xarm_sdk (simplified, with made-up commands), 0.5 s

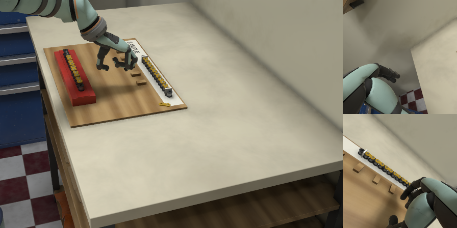R 424 -537 882, -1 5 -100, 79 -62 -4, 22, tips 14 15 91, 14 63 92, 5 36 62. L 466 -56 1175, 0 0 -100, -100 0 0, 81, tips 13 10 103, 18 -89 104, 3 -90 105. Camera -212 -1378 1426, 59 60 -54, 73 -69 4
right.set_servo_cartesian([423.8, -536.5, 882.4, -177.9, -2.2, 51.8])
right.set_gripper_position(232)
right.move_thumb(13.9, 15.2, 91.0)
right.move_index(14.1, 63.4, 91.8)
right.move_middle(5.1, 36.4, 62.1)
left.set_servo_cartesian([465.8, -55.9, 1174.8, 179.9, 0.1, -90.0])
left.set_gripper_position(850)
left.move_thumb(12.7, 10.3, 103.3)
left.move_index(17.8, -89.0, 104.3)
left.move_middle(3.4, -89.5, 105.3)

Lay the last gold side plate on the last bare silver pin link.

right.set_servo_cartesian([455.9, -664.8, 859.3, -179.9, -0.2, 38.1])
right.set_gripper_position(235)
right.move_thumb(13.9, 15.0, 90.9)
right.move_index(14.0, 63.4, 91.8)
right.move_middle(5.6, 36.4, 62.3)
left.set_servo_cartesian([465.5, -55.8, 1175.0, 179.9, 0.0, -90.0])
